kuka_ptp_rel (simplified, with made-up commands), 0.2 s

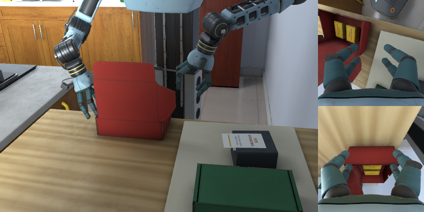R joints 25 21 -38 86 53 -87 -160, 441 -74 76, -10 38 -92, -97 -25 0, 95, tips 18 -56 131, 19 56 131, -19 56 131, -19 -56 131. L joints 13 83 -39 130 79 -56 -23, 344 239 163, 10 -35 -93, -43 83 -36, 56, tips 19 36 131, 19 -36 131, -19 -36 131, -19 36 131. Torso joints 867. Base. Camera 1336 633 616, -80 -41 -44, -44 90 -3

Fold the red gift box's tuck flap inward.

R: GRIP(95.9)
R: SET_middle({middle_x 0.0, middle_y 0.2, middle_z 1.1})
L: PTP_REL {A1 -0.84, A2 5.29, A3 0.69, A4 -5.58, A5 22.99, A6 10.76, A7 -13.28}
L: GRIP(55.5)
